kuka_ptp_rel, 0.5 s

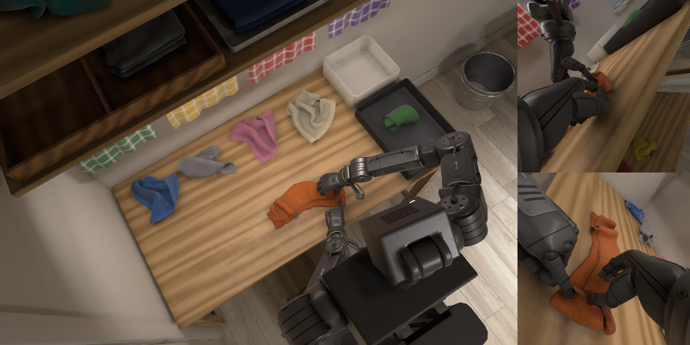R joints 44 46 -92 95 51 -25 0, 409 -127 830, -1 -2 -100, 50 87 -3, 32, tips 12 17 105, 18 61 105, 3 62 105, -11 62 102, -23 64 92. L joints -3 7 -59 82 -53 -29 65, 330 -107 796, 31 -20 -93, -79 50 -37, 0, tips 28 -65 79, 24 -89 104, 5 -34 54, -8 -32 49, -19 -32 46. Torso joints 881. Base. Camera 57 228 2288, 36 -11 -93, -51 -85 -10

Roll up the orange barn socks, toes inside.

R: PTP_REL {A1 0.48, A2 7.20, A3 -1.15, A4 5.74, A5 3.68, A6 8.81, A7 -4.37}
R: GRIP(31.8)
L: PTP_REL {A1 0.08, A2 0.05, A3 -0.10, A4 0.02, A5 0.06, A6 -0.08, A7 0.06}
L: SET_index({index_x 0.7, index_y -1.7, index_z -1.9})
